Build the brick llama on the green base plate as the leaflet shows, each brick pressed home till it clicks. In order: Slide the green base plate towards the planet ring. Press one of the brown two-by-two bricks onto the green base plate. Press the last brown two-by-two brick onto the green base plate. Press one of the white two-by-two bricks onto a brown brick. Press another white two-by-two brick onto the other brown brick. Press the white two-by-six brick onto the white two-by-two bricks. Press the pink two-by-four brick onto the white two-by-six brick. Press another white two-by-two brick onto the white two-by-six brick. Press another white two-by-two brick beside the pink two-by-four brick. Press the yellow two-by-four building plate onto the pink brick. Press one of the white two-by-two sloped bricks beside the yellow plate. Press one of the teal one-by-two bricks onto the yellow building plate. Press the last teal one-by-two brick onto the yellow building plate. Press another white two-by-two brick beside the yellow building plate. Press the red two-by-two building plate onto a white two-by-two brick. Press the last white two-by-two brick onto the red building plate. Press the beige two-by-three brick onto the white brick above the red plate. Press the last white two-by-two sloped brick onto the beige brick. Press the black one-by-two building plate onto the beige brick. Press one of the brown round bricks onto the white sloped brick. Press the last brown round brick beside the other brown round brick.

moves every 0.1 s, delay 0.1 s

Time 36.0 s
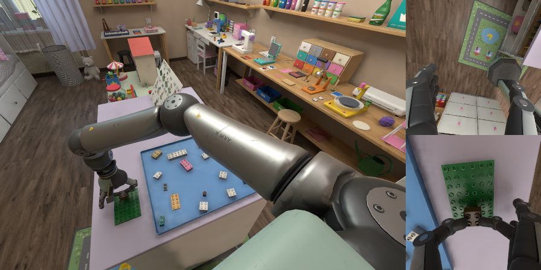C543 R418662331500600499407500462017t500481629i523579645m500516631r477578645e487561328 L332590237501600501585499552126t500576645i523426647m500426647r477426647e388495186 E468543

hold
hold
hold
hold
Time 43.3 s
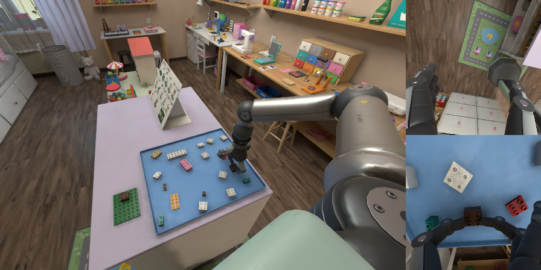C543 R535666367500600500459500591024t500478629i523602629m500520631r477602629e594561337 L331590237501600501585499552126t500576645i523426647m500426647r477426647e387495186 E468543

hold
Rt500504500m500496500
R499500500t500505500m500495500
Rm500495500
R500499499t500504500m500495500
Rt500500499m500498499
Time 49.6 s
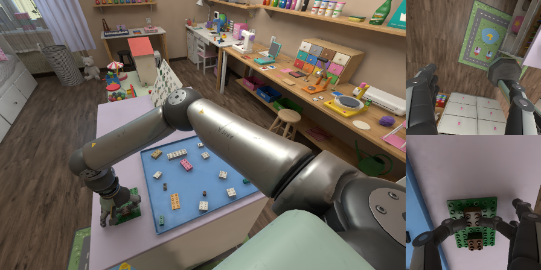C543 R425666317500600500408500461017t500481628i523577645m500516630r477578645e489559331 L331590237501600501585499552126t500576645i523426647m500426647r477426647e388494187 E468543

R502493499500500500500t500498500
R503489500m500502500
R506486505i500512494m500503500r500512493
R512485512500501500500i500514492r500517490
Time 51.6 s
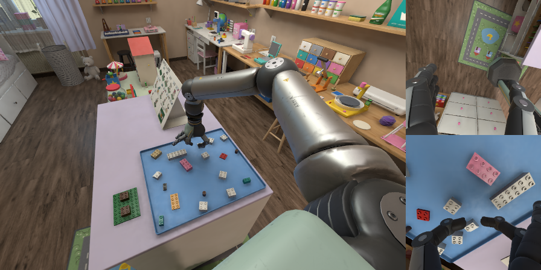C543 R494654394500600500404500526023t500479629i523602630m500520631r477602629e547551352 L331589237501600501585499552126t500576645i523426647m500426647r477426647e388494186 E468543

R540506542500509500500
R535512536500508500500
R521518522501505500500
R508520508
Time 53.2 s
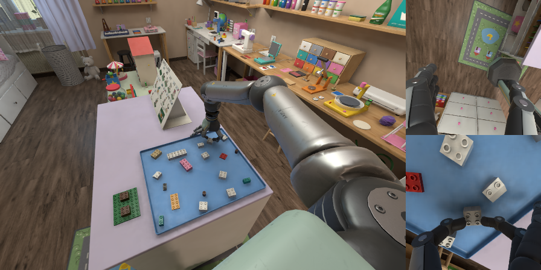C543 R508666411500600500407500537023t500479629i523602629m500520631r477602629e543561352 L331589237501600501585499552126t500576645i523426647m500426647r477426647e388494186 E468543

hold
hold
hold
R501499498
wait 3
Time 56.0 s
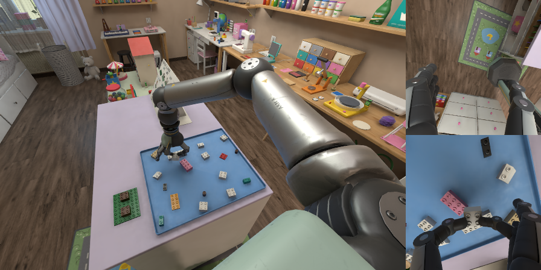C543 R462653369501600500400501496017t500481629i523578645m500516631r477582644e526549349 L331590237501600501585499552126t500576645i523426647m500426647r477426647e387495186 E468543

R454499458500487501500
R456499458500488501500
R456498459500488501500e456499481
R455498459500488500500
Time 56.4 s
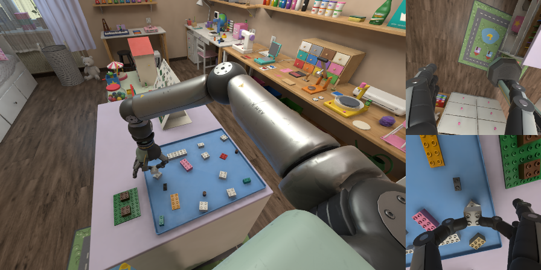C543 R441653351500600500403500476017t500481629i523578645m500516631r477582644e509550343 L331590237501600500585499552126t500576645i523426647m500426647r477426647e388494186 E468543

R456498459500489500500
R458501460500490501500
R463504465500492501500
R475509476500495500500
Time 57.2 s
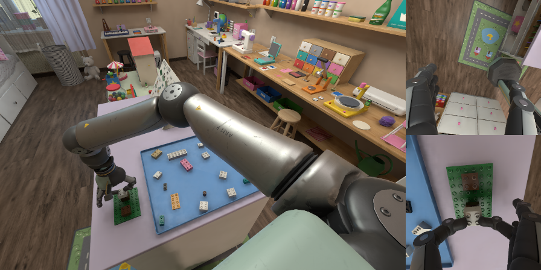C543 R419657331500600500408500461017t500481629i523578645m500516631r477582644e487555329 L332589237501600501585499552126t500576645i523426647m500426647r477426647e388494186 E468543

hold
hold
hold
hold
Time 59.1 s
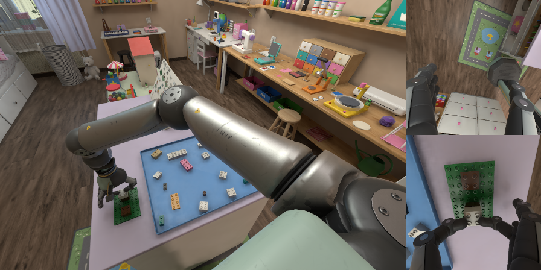C543 R419660331500600500408500461017t500481629i523578645m500516631r477582644e487557329 L332589237501600501585499552126t500576645i523426647m500426647r477426647e388494186 E468543

R502505500
R502508499
R502509499
R502508499
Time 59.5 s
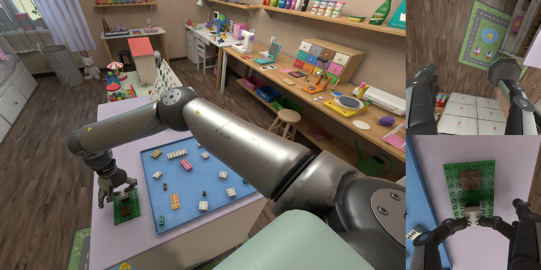C543 R418661332499600500408499461017t500481628i523578645m500516630r477582644e486558329 L331589237501600501585499552126t500576645i523426647m500426647r477426647e388494187 E468543

hold
hold
R502502500t500505498m500492497
R502499500t500502499m500497499
R502498500t500499500m500501500
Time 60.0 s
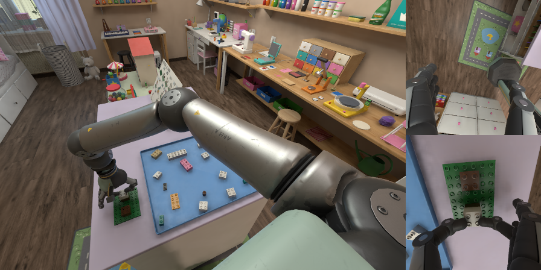C543 R418661331500600500408500461017t500481628i523578645m500516630r477582644e487558329 L331590237501600501585499552126t500576645i523426647m500426647r477426647e388494187 E468543

R502496499
R502492499t500498500
R502488499m500502500
R503483501i500508496m500503500r500507496e500486499
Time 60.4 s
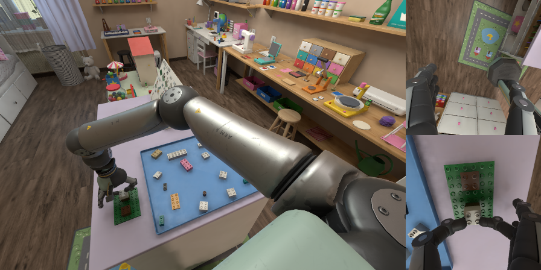C543 R419658331500600500408500461019t500479628i523578645m500517630r477582644e487556329 L332589237501600501585499552126t500576645i523426647m500426647r477426647e388494186 E468543

R506479504i500516491r500512493e504484503
R520480515500499500500i500517490r500515490
R536485527500498500500i500515490r500513490
R546493535500497500500i500510492r500509492
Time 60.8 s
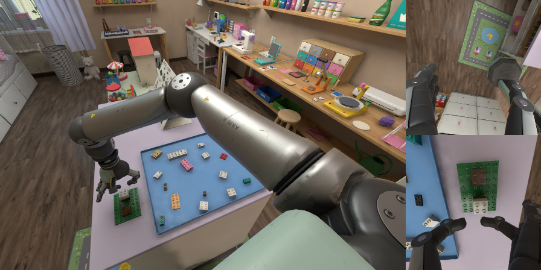C543 R425652336500600500408500460022t500479628i523593637m500519630r477594636e492551333 L332590237501600501585499552126t500576645i523426647m500426647r477426647e388495187 E468543

R550501538500496500500i500507494r500506495
R550504538500496500500t500500501e539495520
R550504538500497499500i500503498r500502498e539494517
R550503538500497499500e540497515
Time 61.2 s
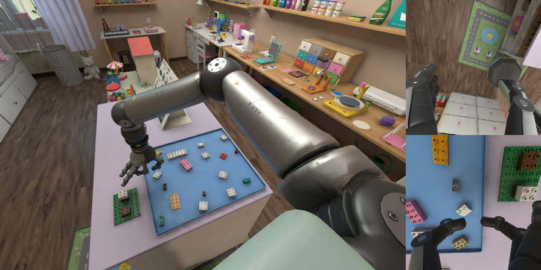C543 R445652352500600500411500455023t500479629i523601630m500520630r477602629e510547343 L331589237501600501585499552126t500576645i523426647m500426647r477426647e388494186 E468543

R551504539500496500500e538497512
R552505539500496500500r500504496
R550504538500496500500r500504496
R551504539500496500500r500504496
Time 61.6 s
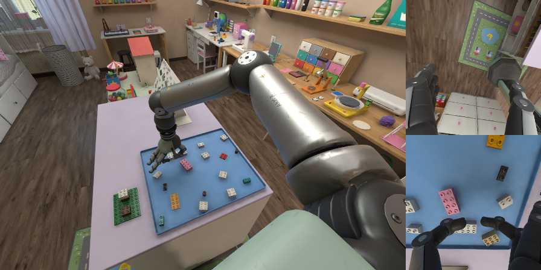C543 R470654372500600500414500449023t500479629i523603629m500520630r477599632e532546350 L331589237501600501585499552126t500576645i523426647m500426647r477426647e388494186 E468543

R550504539501496500500r500504496e534509505
R550504538501496500500r500504496
R550504538500496500500r500504496e527512502
R551504539500497500500
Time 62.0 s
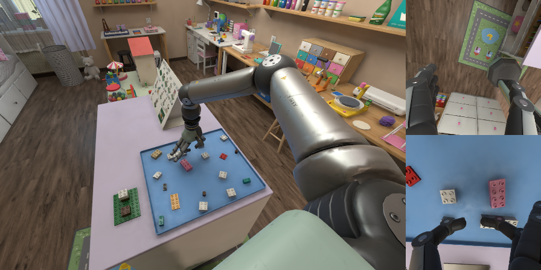C543 R492656389499600500417499444023t500479629i523603629m500520630r477599633e547550352 L331590237501600501585499552126t500576645i523426647m500426647r477426647e387495186 E468543

R551505538500497499500
R550504537501496500500e512512499
R550504538501496500500r500504496e509515500
R548505536e501517501
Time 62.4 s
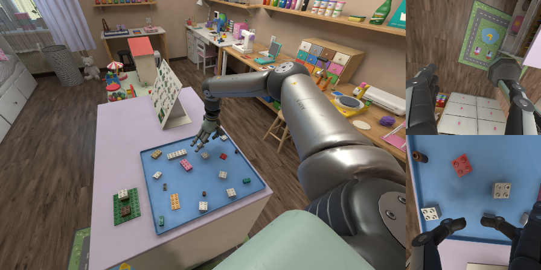C543 R514658406500600500421499439023t500479629i523603629m500520630r477598633e554554351 L331589237501600501585499552126t500576645i523426647m500426647r477426647e387494186 E468543

R543506532501498500500
R531510522
R518512513r500504496
R507507505
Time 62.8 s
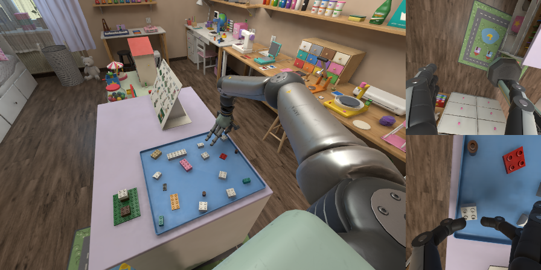C543 R527663417499600500422499438023t500479629i523603629m500520630r477598633e552560351 L331589237501600501585499552126t500576645i523426647m500426647r477426647e387495186 E468543

hold
hold
Rr500504496
hold
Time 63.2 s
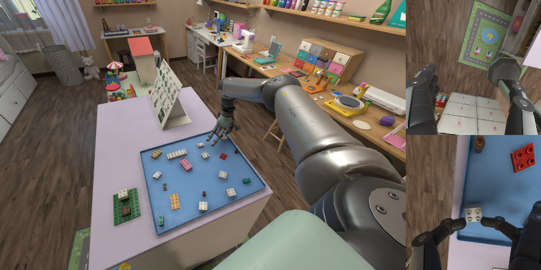C543 R528663417500600500422500438023t500479629i523603629m500520630r477598633e552561352 L331590237501600501585499552126t500576645i523426647m500426647r477426647e387495186 E468543

Rr500506494
hold
R500500498
Rr500504496
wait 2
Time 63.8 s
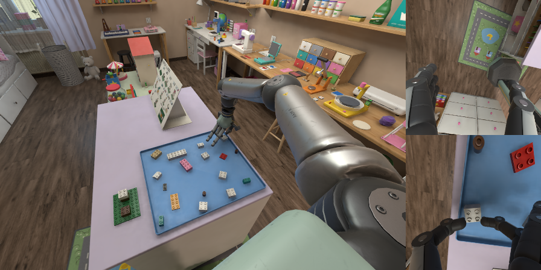C543 R528664417500600500422500438023t500479629i523603629m500520630r477599633e552561351 L331590237501600501585499552126t500576645i523426647m500426647r477426647e387495186 E468543

R501501498500499499500
R501502498499498499500
R501504498r500504496
R501506498e494511499
Re495510500
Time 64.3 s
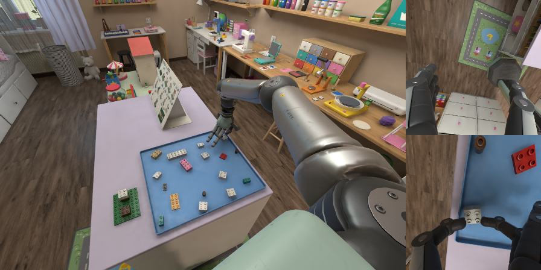C543 R528665417501600499423500436023t500479629i523603629m500520630r477598633e550563351 L331590237501600501585499552126t500576645i523426647m500426647r477426647e387495186 E468543

hold
R501499499r500504496
hold
Rt500502500m500499500
R500500499t500505500m500495500
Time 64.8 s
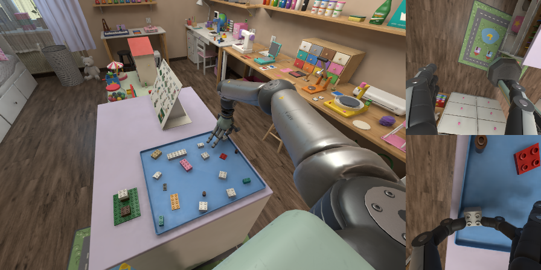C543 R528666417500600499423500437022t500479629i523603629m500519630r477598633e550564351 L331590237501600501585499552126t500576645i523426647m500426647r477426647e387495186 E468543

hold
R501500498t500504500m500495500
Rt500499500m500499500
Rt500501498i500499501m500495498r500504497
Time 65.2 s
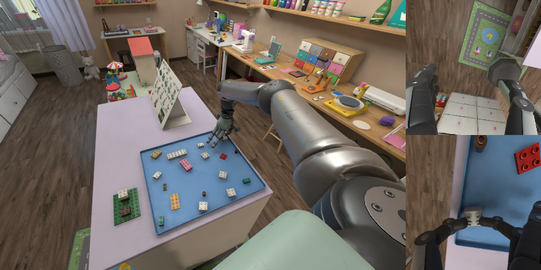C543 R528666417500600499423500436017t500482630i523603629m500517631r477598633e550564351 L331590237501600501585499552126t500576645i523426647m500426647r477426647e387495186 E468543

R501499499t500503497i500495504m500493496r500499500
R501496499t500502498i500492506m500496498r500496503
R500491499t500504499m500495498r500494504
R500484498i500494505r500493505
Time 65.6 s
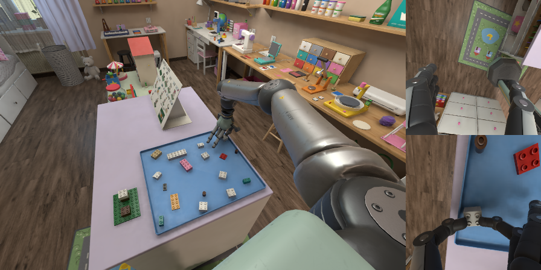C543 R528665417501600499423500436017t500481629i523596634m500516631r477596634e550564351 L331590237501600500585499552126t500576645i523426647m500426647r477426647e387495186 E468543

R498478495i500493504r500493504
R487475485t500503498i500493504r500493504
R474477473500501500500i500496503r500494504
R465485464500503500500i500495503r500496503
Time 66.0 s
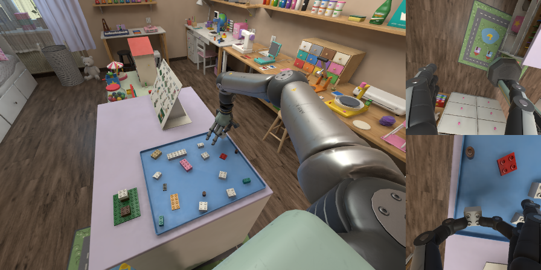C543 R521655411500600500422500437017t500481629i523589639m500516631r477587640e556556351 L331590237501600500585499552126t500576645i523426647m500426647r477426647e387495186 E468543

R459494459500503500500
R457498457500503500500i500498501e496497500
R458499457499504500500i500499501e489498501
R457498457499504500500e487500503
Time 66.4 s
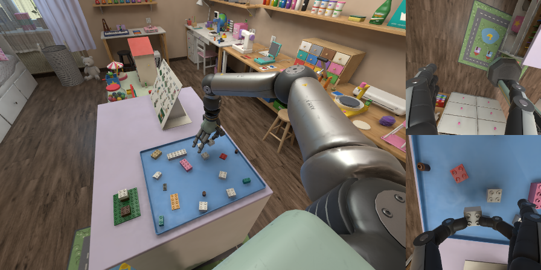C543 R503654393501600500419501441017t500481629i523586641m500516631r477585642e557554351 L331590237501600500585499552126t500576645i523426647m500426647r477426647e387495186 E468543

R457499456499504501500i500498501m500494497r500499500e483503502
R456499456500504501500i500499500e477495502
R458499457500504500500t500504498r500498501e470492501
R457498457499504500500i500498501m500493497r500497501
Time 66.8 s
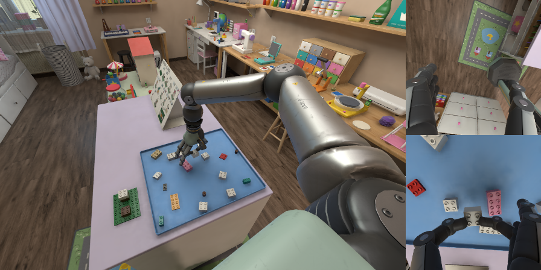C543 R484653374501600501416501446017t500481629i523584642m500516631r477584642e548552352 L331590237501600500585499552126t500576645i523426647m500426647r477426647e387495186 E468543

R457499457499504500500t500505497i500496502m500492496r500496502
R457498457500504501500i500495502r500496502e462496497
R458499457500504501500i500496502e460495495
R459498457499504500500t500506497i500497501m500491495r500498501e459498493
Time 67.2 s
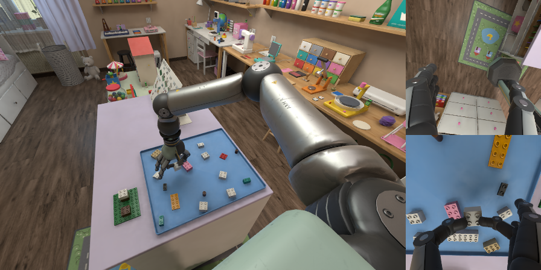C543 R465653355500600500413500452017t500481629i523580644m500516631r477579644e532552351 L331590237501600501585499552126t500576645i523426647m500426647r477426647e387495186 E468543

R458500456499503500500
R457499457500503501500e455500487
R458498458500504501500e454494483
R459498458500504501500e454498480
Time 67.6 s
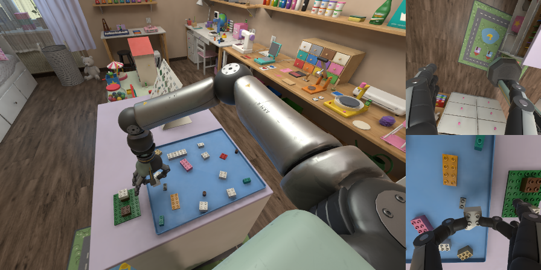C543 R446653337500600500410500457017t500481629i523578645m500516631r477579645e513551345 L331590237501600501585499552126t500576645i523426647m500426647r477426647e388495186 E468543

R459499457500503500500e454504477
R462500461500502500500
R466504464499502501500
R477509476
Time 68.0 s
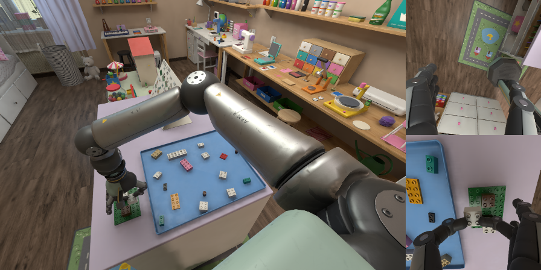C543 R430653321501600500408500460017t500481629i523578645m500516631r477579645e498552338 L331590237501600501585499552126t500576645i523426647m500426647r477426647e388495186 E468543

R489513488
R497509496
R500502499
hold
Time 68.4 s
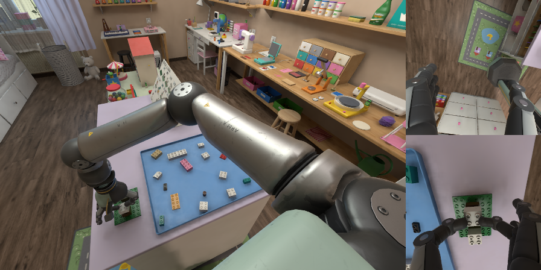C543 R425658316500600499408500460017t500481629i523578645m500516631r477579645e491557332 L332590237501600501585499552126t500576645i523426647m500426647r477426647e388494186 E468543

R502499499501500500500
hold
hold
hold
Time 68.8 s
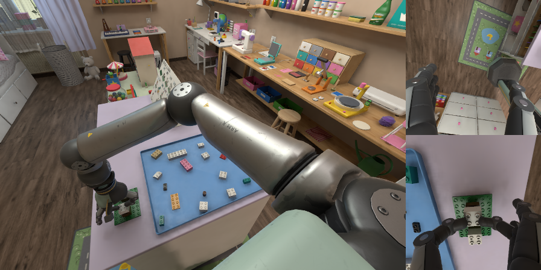C543 R425658316500600500408500460017t500481629i523578645m500516631r477579645e491556332 L332590237501600501585499552126t500576645i523426647m500426647r477426647e388494186 E468543

hold
R502499501
hold
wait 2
R501502501
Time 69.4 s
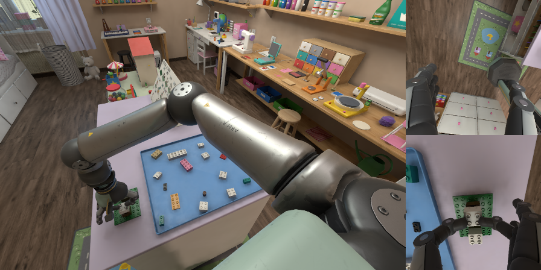C543 R425658316500600500408500460017t500481629i523578645m500516631r477579645e491556333 L332590237501600501585499552126t500576645i523426647m500426647r477426647e388494186 E468543

R501505501500501500500
R501504500
hold
hold
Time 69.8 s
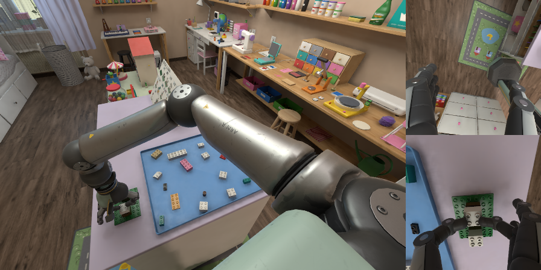C543 R425659317500600500408500461017t500481629i523578645m500516631r477579645e491558332 L332590237501600501585499552126t500576645i523426647m500426647r477426647e388494186 E468543

R501500500
R501500500500499500500
R501501500
R501502500
R502504499
